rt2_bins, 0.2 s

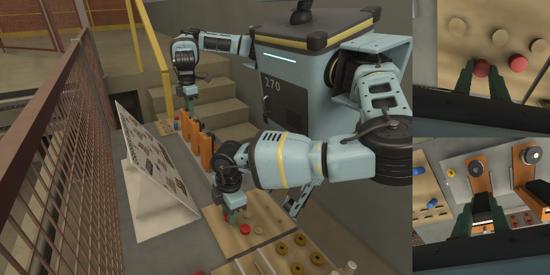R 426 -163 161, 0 0 -100, 0 100 0, 29. L 473 270 15, -1 1 -100, 1 100 1, 26. Base. Camera 683 643 546, -32 -79 -52, -92 40 -4

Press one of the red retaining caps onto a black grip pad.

0 128 128 128 128 128 128 153 128 128 128 128 128 128 255 128 128 128
